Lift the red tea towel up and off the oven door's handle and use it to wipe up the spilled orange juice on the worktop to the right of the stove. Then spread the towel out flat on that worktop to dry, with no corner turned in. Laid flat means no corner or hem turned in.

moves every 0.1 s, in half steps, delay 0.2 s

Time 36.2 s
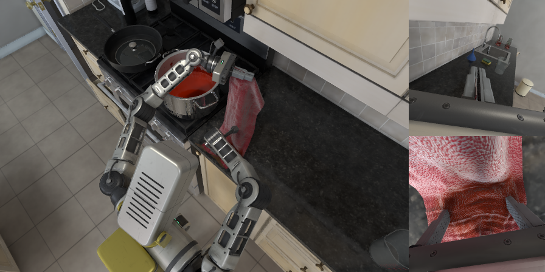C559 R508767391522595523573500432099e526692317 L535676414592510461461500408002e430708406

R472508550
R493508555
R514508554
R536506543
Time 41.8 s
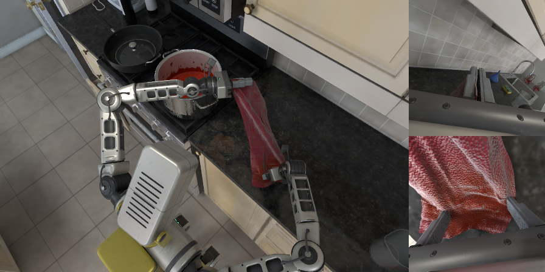C559 R566767359490595530595500530099e563707271 L535686418599504515515468407002e410680397

R532506477500488500500e503502488 L500534510479472508500
R531506478500490500500 L499534508480470507500e528460460
R530506481497490500500 L499534508481472508500e524478475
R529506482497490500500 L499536506480472510500e525482477
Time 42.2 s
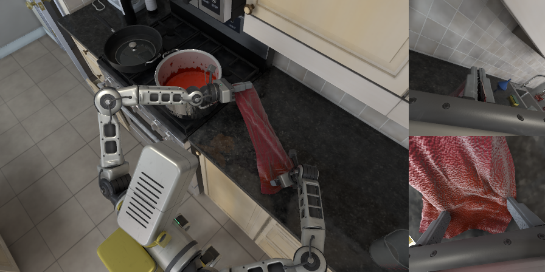C559 R573767355488595529592500539099e564708269 L535693420593512534536456418002e416667386

R529506479499490498500 L501534504479472508500e530482476
R531506478500490500500 L500536503477472509500e531484475
R532506479498490501500 L498538504477472509500e532486477
R532506479499490498500 L497536502479470508500e534488475
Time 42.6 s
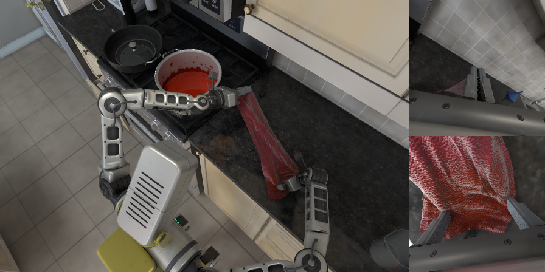C559 R578767351485595528589500546099e564709267 L534700421583524550555448435002e422663381

R531506478499490498500 L498536501479470508500e535492480
R531506478498490501500 L498536501479472508500e532500489
R529506482500490500500 L497538502477474506500e527508500
R524508482499492498500 L498542501474476504500e522518514
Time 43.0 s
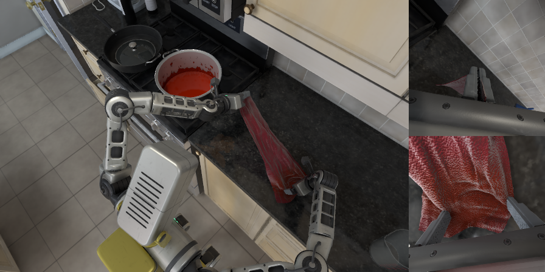C559 R585767347483595527585500553099e565710267 L533708422569538562570443457002e429662378

R524506482497492500500 L499546498472478503500e518526524
R523506484497492500500 L500548497471482501500e511532532
R519506486499494498500 L500550497470484499500e509536536
R518506484500496500500 L500548500469484498500e507538537
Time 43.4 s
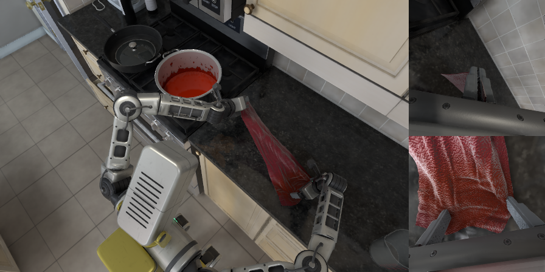C559 R589767344482595526582500558099e565711267 L533718421557553563577439481002e433667382

R518506484500494500500 L500550497468484496500e506540535
R518506484499494498500 L502550496468484496500e507544534
R517506486497494500500 L500550497469484498500e506546533
R518506487497494500500 L500550497469484498500e507546530
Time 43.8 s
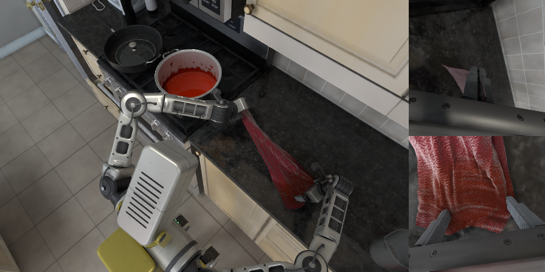C559 R593767341481595525579500561099e565712267 L533729421551566555576435506002e435676390

R518506487500494500500 L502548496469484498500e508540524
R517506486500496500500 L502544496470486497500e507530517
R517506486499496498500 L502540496473488497500
R512506489 L500530497480490500500
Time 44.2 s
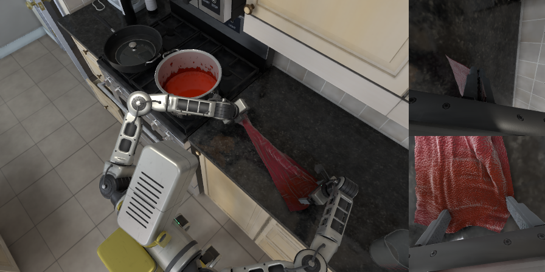C559 R596767339480595525577500564099e565712267 L533739420547577544573438530002e436684395

R509506491497498500500 L500518497487494499500
L500510497
R504506495500498500500 L502504499
hold
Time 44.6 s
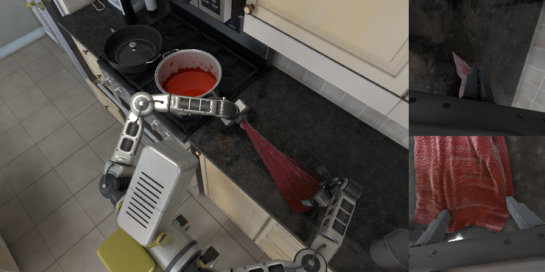C559 R597767338480595524576500565099e565712268 L533744419546580538571441540002e437688397

hold
hold
hold
R505506494 L499506496498498501500
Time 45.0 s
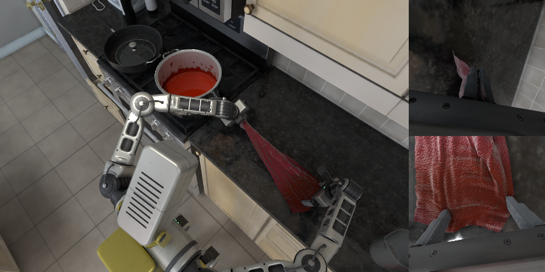C559 R597767338479595524575500566099e565713268 L533744419546580538571441540002e437688397

R507506490499498498500 L495514489499498498500
R512506482499496498500 L492526481499498498500
R515506477497492500500 L488534474500496497500
R519506472497490500500 L484542464500494497500
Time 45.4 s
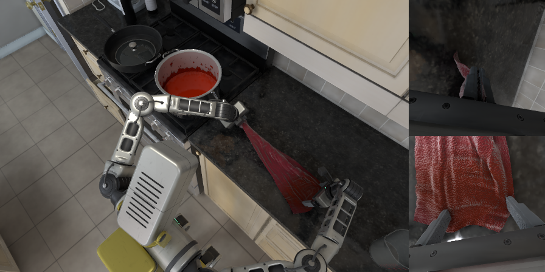C559 R598767337479595523574500567099e565713267 L532747417546580538570441541002e436688397

R519506469499490498500 L481546460499494496500e491516511
R518506467499492498500 L480542458500492493500e488534521
R513506471498492501500 L480538458501492492500e491542521
R510506473498492501500 L478530462504490492500e492534516
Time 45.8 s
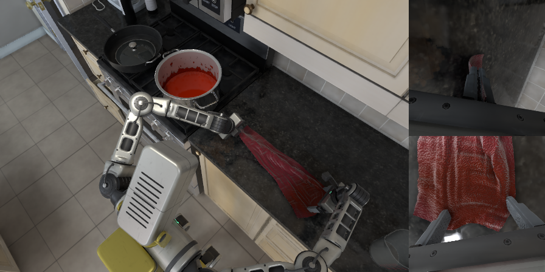C559 R602767331478595522570500572099e565713266 L528756409547578541565438544002e435691400

R510506476499492498500 L479524461504490492500e492560523
R510506476499492498500 L479520461503490490500e485606533
R508506477497492500500 L479520468503490490500e485628528
R506502481 L481514477503490493500
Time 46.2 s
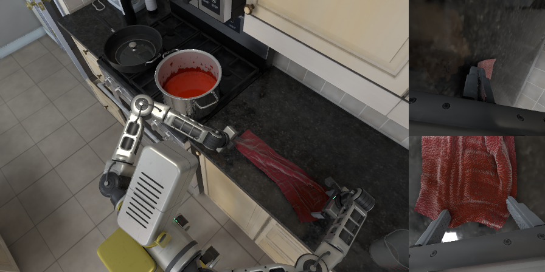C559 R604767327477595520565500576099e565713264 L523762400549574546558433546002e432706405

R505496486500496500500e503500493 L485508486503494493500e492570506
R501482492e499488496 L488504497e484550502
R496468498 L486504508e481530504
R493456500 L483502514500502500500e478518504
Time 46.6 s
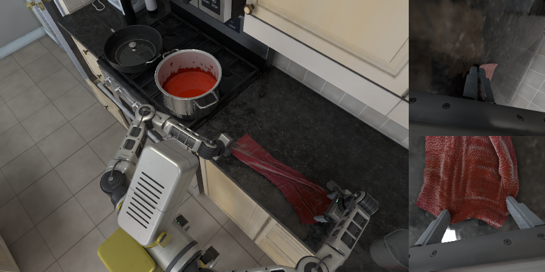C559 R604766324476595519563500578099e565713263 L519764396550571549553429548002e430723407

R492450499 L480500520e465524506
R489446498 L474500526500502500500e459526505
R484442499 L471502531e458524503
R480446497 L469502529e460518502
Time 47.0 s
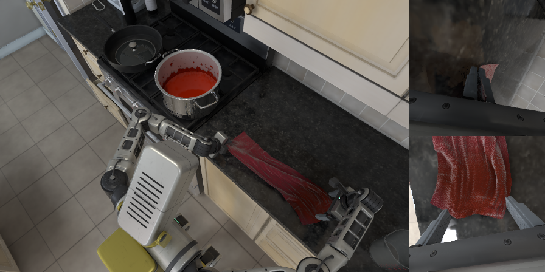C559 R603755324476595519563500578099e565708262 L515764401551571549553430547002e423728408

R483452497 L473500527501500502500
R489464498 L478500521
R492476499 L486500515
R494488499 L493500507498500501500
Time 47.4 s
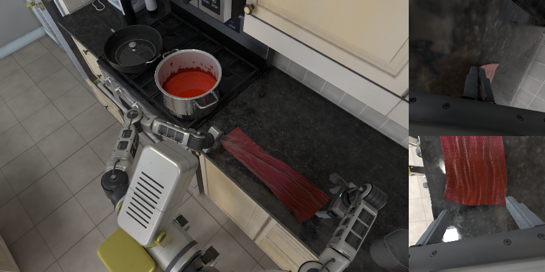C559 R599744323476595519563500578099e564704260 L509764407550571549554430546002e415730408

hold
L500500500500500500500
R500500500 L500500500
hold
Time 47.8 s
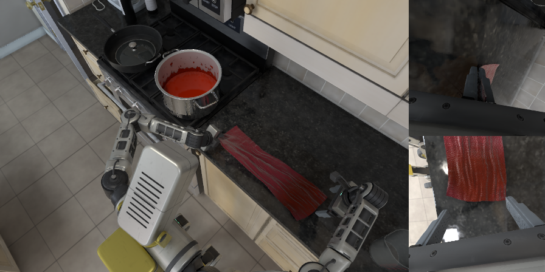C559 R598743323476595519563500578099e564703260 L508764408550572549555430546002e414730408

hold
hold
L500500500500500500510
L500500500500500500508
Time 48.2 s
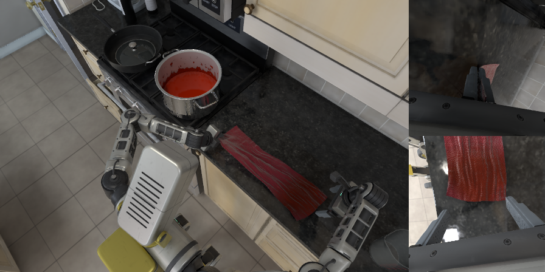C559 R598743323476595519563500578099e564703260 L508764407550572549555430546002e414730408

hold
L500500500
L499500498500500500508
L495500496
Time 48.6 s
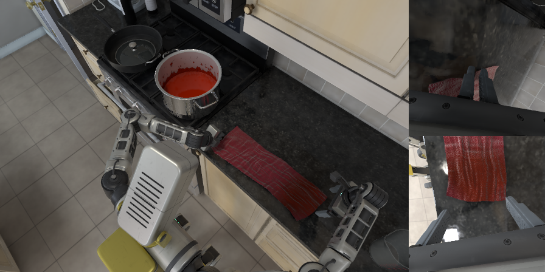C559 R598743323476595519563500578099e564703260 L508764408550572549555430546010e414730408

L489498491502502499500
L481496484505502496500
L471494474506502495500
L462494468506502495500
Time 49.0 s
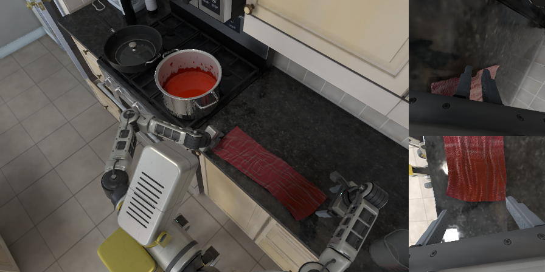C559 R598743323476595519563500578099e564703260 L505764405551570550554429545018e412730408

L458490466506504495500e466512497
L460486465505506496500e466512497
L462478468502512499508
L466468473498518501500
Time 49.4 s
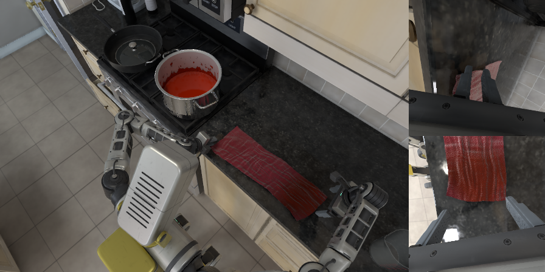C559 R598743323476595519563500578099e564703260 L497761398555566551553425539018e405732408

L470458475495522504507
L472450478495528506500
L474450482493530507507
L478456484493526507500
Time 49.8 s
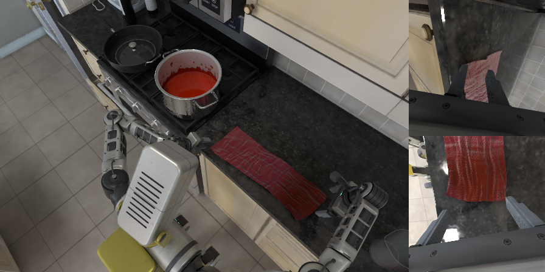C559 R598743323476595519563500578099e564703260 L489752392562568539561427531033e394727407

L483466487495520506500
L489476491497514502500
L494486495498508501500
hold
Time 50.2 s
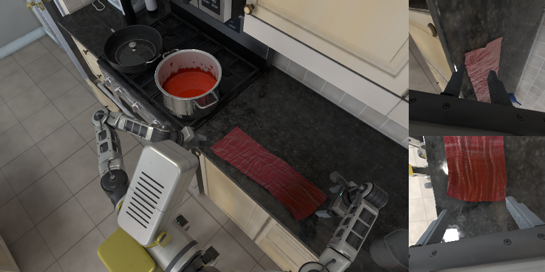C559 R598743323476595519563500578099e564703260 L485744389564572527568431524040e387722405

hold
hold
hold
hold
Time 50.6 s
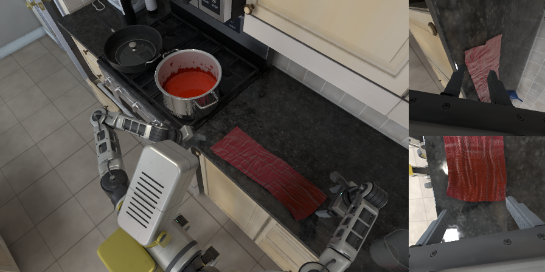C559 R598743323476595519563500578099e564703260 L485744389564572526569431523040e387722405

hold
hold
hold
hold
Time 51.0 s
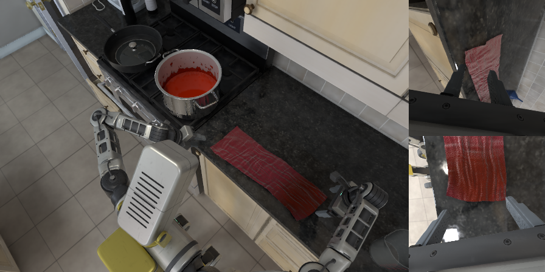C559 R598743323476595519563500578099e564703260 L485744389564572526569431523040e387722405

hold
hold
hold
hold
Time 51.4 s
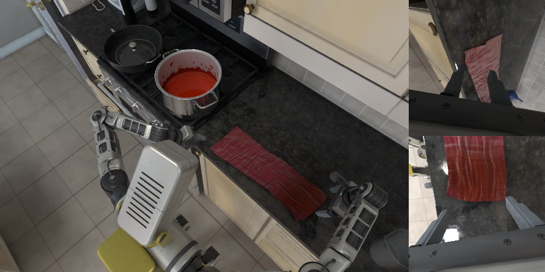C559 R598743323476595519563500578099e564703260 L485744389564572526569431523040e387722405

hold
hold
hold
hold
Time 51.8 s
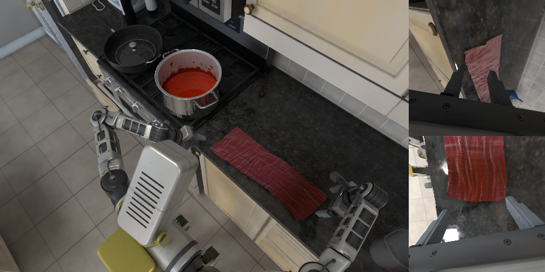C559 R598743323476595519563500578099e564703260 L485744389564572526569431523040e387722405

hold
hold
hold
hold
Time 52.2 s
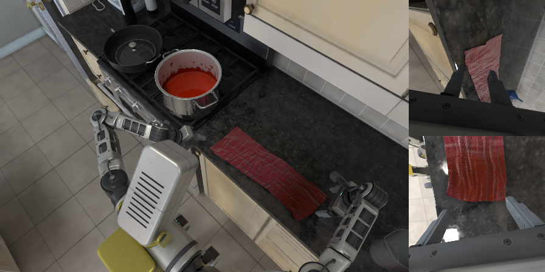C559 R598743323476595519563500578099e564703260 L485744389564572526569431523040e387722405

done
